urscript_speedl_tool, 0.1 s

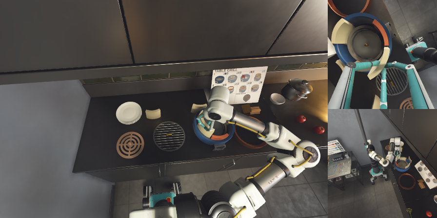R 247 750 375, 6 100 3, -79 6 -61, 9, tips 0 -14 198, 3 8 196, -4 8 196. Base. Head -6 56. Camera 1852, 0 83 55, 100 0 0

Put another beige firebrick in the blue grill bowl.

speedl(in_tool([0.001, 0.001, 0.051, 0.00, 0.00, 0.00]), a=5)
rq_move(204)
set_thumb([0.000, 0.000, 0.000])
set_index([0.000, 0.000, 0.000])
set_middle([0.000, 0.000, 0.000])
set_base([0.000, 0.000, 0.00])
set_head([0.00, 0.00])
